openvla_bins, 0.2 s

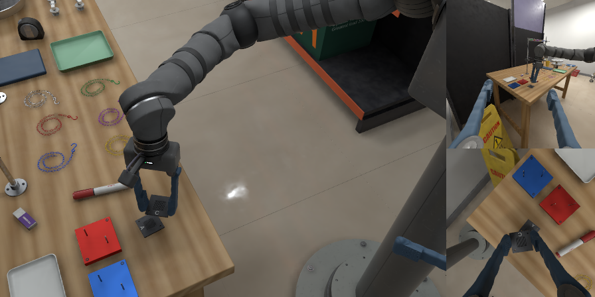R -138 118 921, -2 77 64, -98 -13 12, 45. L 256 196 630, -95 -19 26, 32 -62 72, 124. Camera 867, 0 -64 -77

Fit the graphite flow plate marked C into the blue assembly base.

117 142 116 128 146 150 76 128 128 128 128 128 128 255
